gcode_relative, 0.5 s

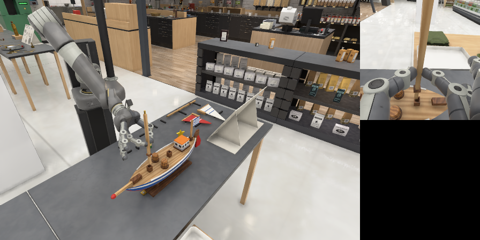R 729 54 265, 92 20 -34, 23 -97 3, 6, tips 0 -17 175, 30 98 175, 0 12 178, -30 98 175. Base. Camera 1353 -191 776, -71 46 -53, 54 84 1

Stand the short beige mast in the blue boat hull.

G91 G1 X0.7 Y-2.7 Z-18.7 A0.2 B0.0 C-0.2 S0.0
M100 (index) 0.0 2.1 -1.2
M100 (ring) 0.0 1.6 -1.0
